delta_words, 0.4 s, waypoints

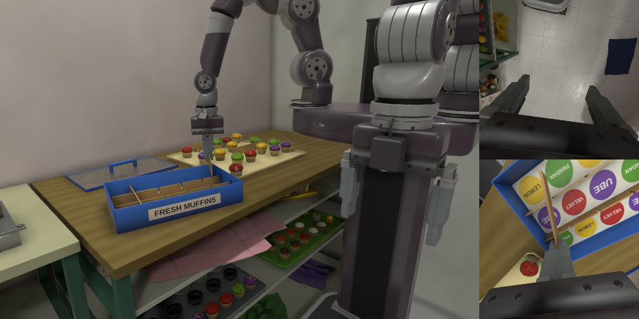R -100 243 872, 0 100 2, -98 0 -18, 2. L 191 186 346, 0 100 0, 72 0 -69, 94. Base. Camera 358, 0 28 96, 100 2 0

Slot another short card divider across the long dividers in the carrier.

R left 6 down 10 near 40 tipnear 1 ccw 5 close 2 L right 0 tipaway 0 B500500501
